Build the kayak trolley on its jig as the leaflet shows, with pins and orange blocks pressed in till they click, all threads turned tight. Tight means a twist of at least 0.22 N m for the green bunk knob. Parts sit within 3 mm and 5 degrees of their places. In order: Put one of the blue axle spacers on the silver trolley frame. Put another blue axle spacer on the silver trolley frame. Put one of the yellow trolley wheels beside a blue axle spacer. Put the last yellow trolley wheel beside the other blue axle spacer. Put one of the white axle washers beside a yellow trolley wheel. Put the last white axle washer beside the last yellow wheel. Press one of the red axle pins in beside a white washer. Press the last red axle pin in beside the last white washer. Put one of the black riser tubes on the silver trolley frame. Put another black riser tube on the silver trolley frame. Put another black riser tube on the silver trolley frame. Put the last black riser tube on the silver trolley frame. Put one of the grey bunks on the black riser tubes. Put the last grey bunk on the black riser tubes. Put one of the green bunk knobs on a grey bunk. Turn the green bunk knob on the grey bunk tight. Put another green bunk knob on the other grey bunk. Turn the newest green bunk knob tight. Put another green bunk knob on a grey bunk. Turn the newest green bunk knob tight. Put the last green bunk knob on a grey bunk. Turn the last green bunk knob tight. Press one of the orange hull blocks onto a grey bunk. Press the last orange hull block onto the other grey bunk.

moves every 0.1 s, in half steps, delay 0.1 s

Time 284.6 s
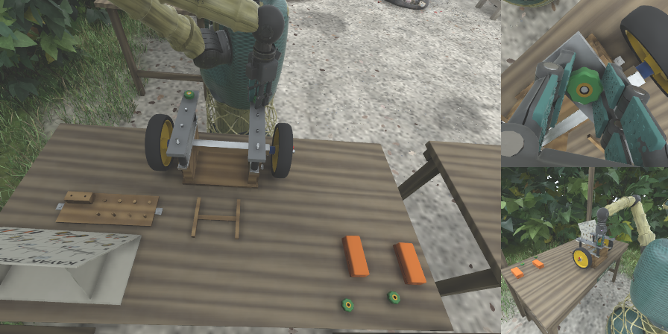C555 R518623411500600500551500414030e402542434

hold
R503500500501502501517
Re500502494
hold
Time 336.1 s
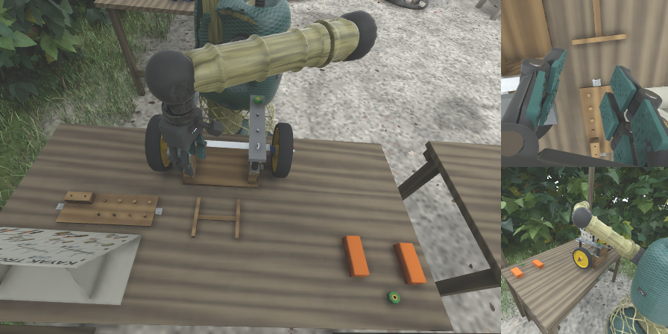C555 R475615335499600501477501403047e571563408

R554504412499396499500e470462504
R555506414500396500500e466464500
R554512415499396499500e462470493
R551518415499398499500e460478486
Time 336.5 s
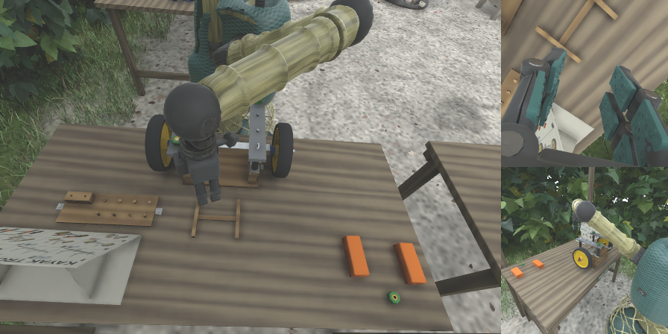C555 R487617316499600501553502415047e563556407

R552528414499398499500e456484479
R552538414499396499500e455490472
R554546415499396499500e456498465
R552554414499398499500e455508458
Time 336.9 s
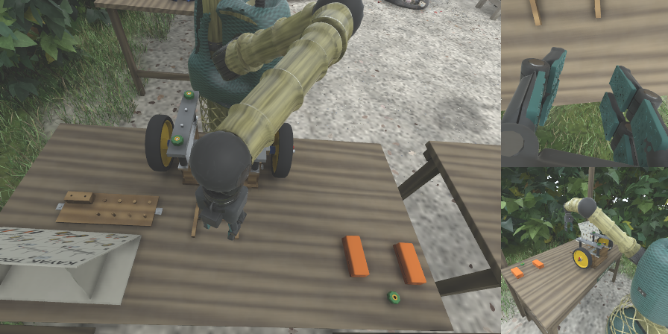C555 R498623297499600501597502477047e554554401

R552560414499396499500e453516451
R552564414499396499500e453524448
R552564414497396497500e452532443
R552564417499396499500e452544438
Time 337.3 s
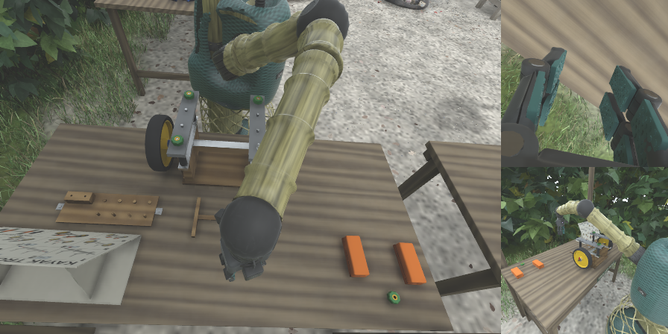C555 R509636278499600501585501553047e543560389

R551564415499396499500e452554435
R551562415499398499500e452566432
R547558422499406499500e455572435
R541552431499418499500e460574443
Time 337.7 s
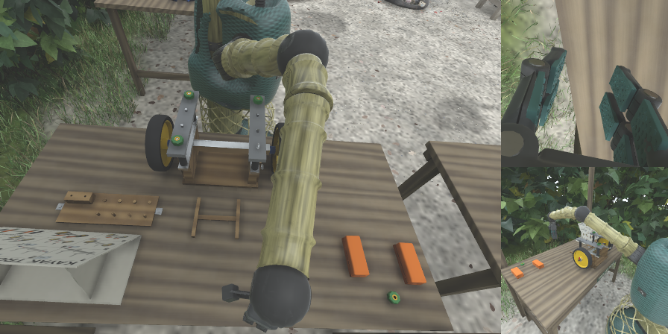C555 R520650259498600501524499597047e533574375

R530536450497440497500e472560458
R517522472497464497500
R506510489499482499500
hold
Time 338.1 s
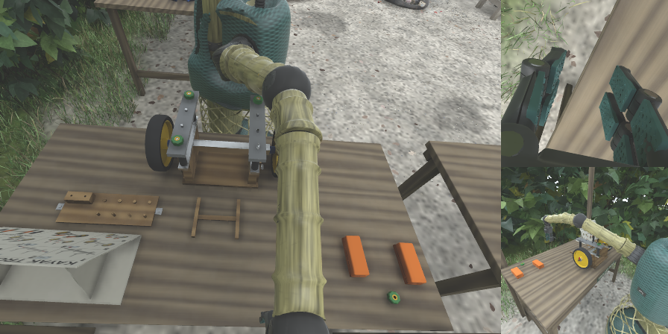C555 R526657249499600500484499599047e529583369

hold
hold
hold
hold
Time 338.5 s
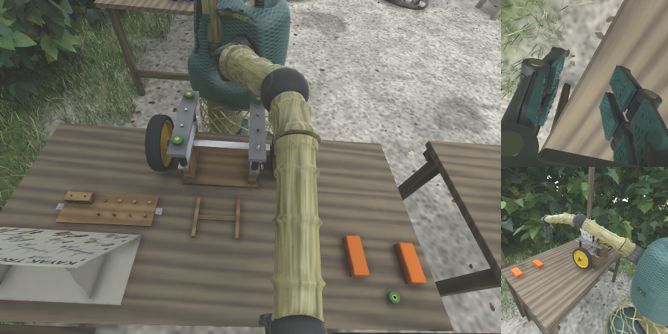C555 R526657249499600500483500599047e529583369

R500500503
hold
hold
hold
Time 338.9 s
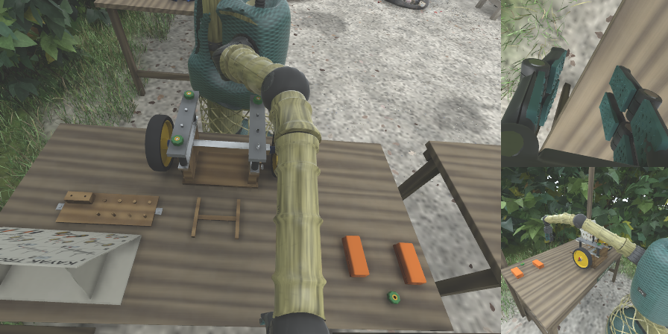C555 R526657249499600500484500599047e529583369

hold
B500500504
B500500517
B500500534
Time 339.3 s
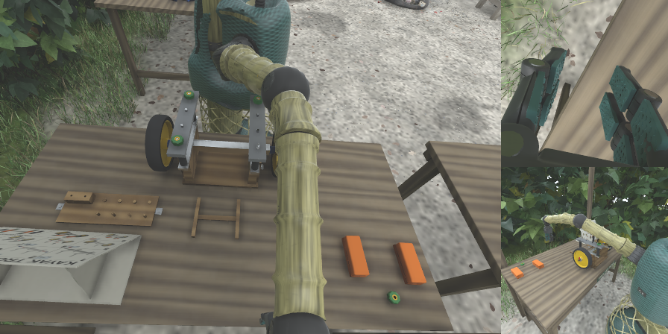C555 R528657249499600500483500598047e532583369

R510498501 B500500549
R511494506 B500500559
R510490510 B500500564
B500500563
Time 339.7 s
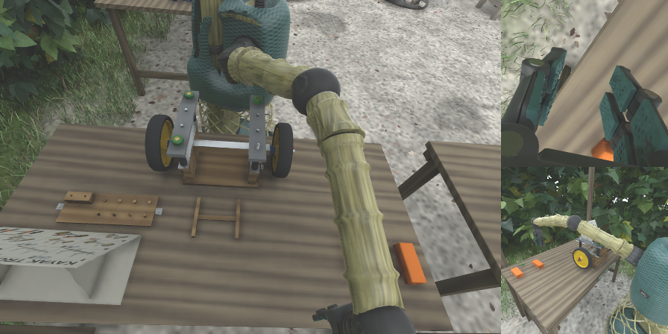C555 R581658256500600501465499594047e562581377

B500500558
B500500547
R497498506 B500500531
R492504497 B500500513
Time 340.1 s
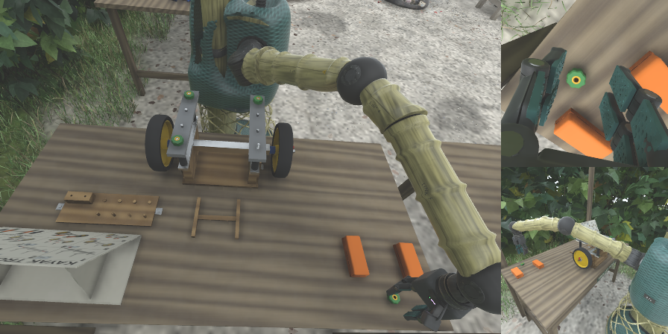C555 R619656271499600499453500588047e585580387

R486512486
hold
hold
hold
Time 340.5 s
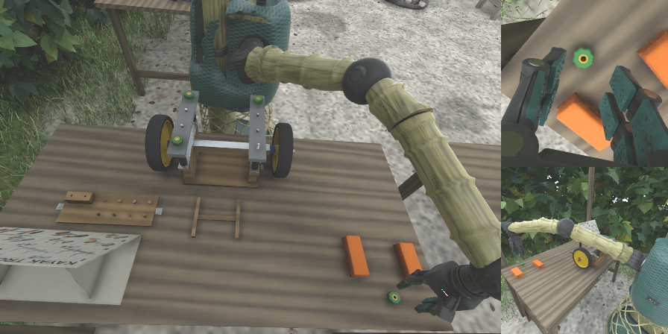C555 R620658269499600500452499588047e584583385

hold
hold
R504490516
hold
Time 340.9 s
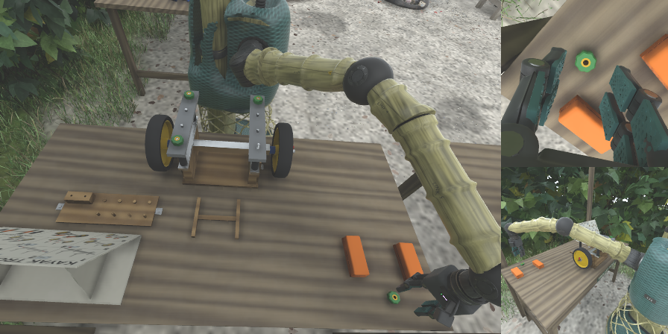C555 R620657270499600500452500588047e585579388

hold
R497504500500498500500
R494510494500496500500
R494516489501492499500
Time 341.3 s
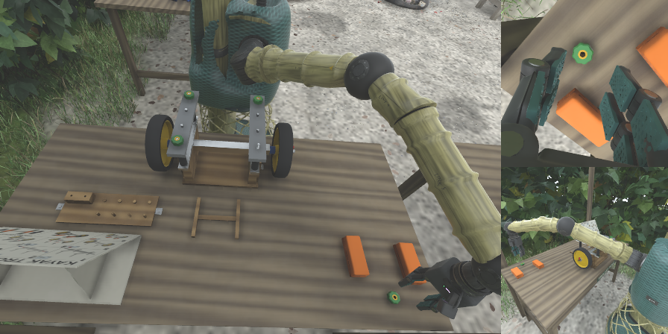C555 R621655273499600499451501587047e584581386

R496520487503488500500
R500514497500484500500
R504504507499484499500
R501504513500488500500
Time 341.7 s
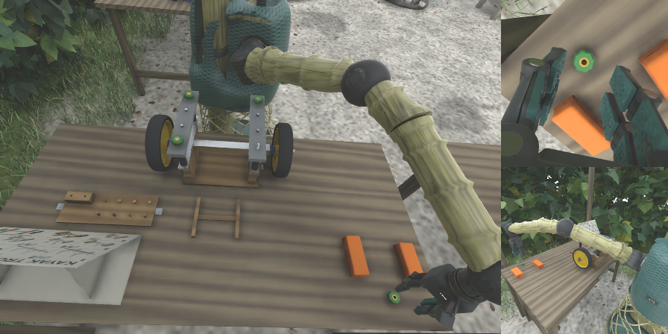C555 R620659270499600500443500582047e583581385

R501510513499490501500
R503522508
R503530506500496500500
R499534501
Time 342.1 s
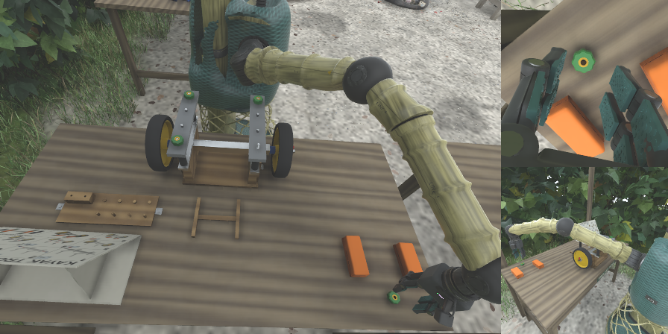C555 R620663271499600499438500578047e584582386

R497536497
R496532493
R496524493
hold
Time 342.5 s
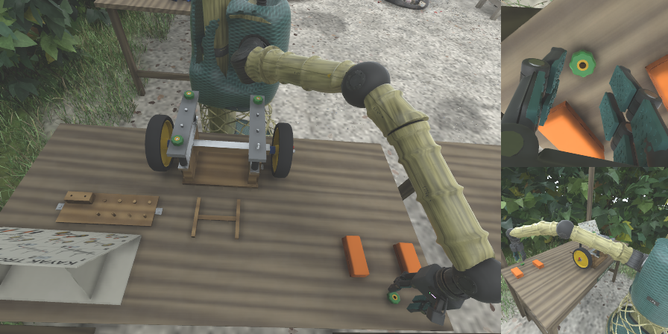C555 R620670271499600500437499578047e584586383

hold
hold
hold
hold
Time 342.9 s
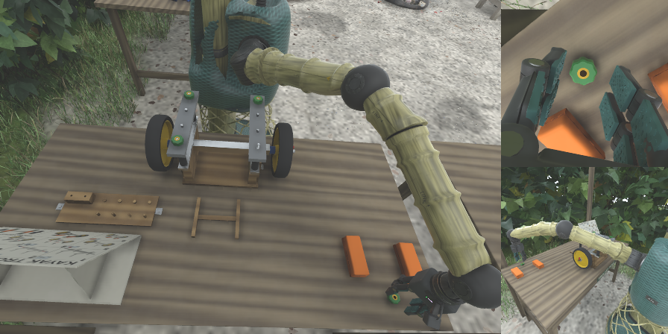C555 R620670270499600500437499578047e584584385

hold
R500506500
R500516497
R500528497
